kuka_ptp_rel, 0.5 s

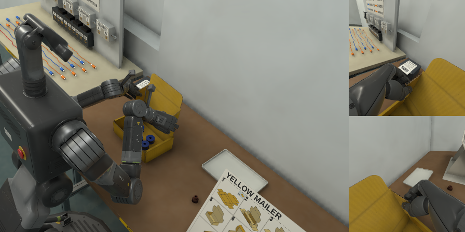R joints 26 6 -36 117 -28 -101 109, 509 -110 180, 67 28 -69, 36 -93 -3, 0, tips 16 41 124, 21 55 126, 3 52 124, -12 49 120, -27 49 109. L joints 29 12 -39 117 -22 -102 113, 512 115 180, 66 -30 -69, -39 -92 2, 0, tips 17 -42 124, 19 -55 125, 2 -52 124, -12 -48 121, -27 -51 109. Torso joints 313. Base. Camera -322 -838 1171, 57 49 -66, 73 -68 12

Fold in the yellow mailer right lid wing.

R: PTP_REL {A1 0.47, A2 -1.22, A3 -1.06, A4 -1.28, A5 -1.89, A6 -0.96, A7 1.29}
R: SET_thumb({thumb_x -1.4, thumb_y -0.4, thumb_z 1.1})
L: PTP_REL {A1 0.54, A2 -1.34, A3 -0.92, A4 -1.07, A5 -1.51, A6 -0.99, A7 0.67}
L: SET_thumb({thumb_x -0.5, thumb_y 1.3, thumb_z 0.8})
L: SET_index({index_x -0.2, index_y 1.7, index_z -0.5})
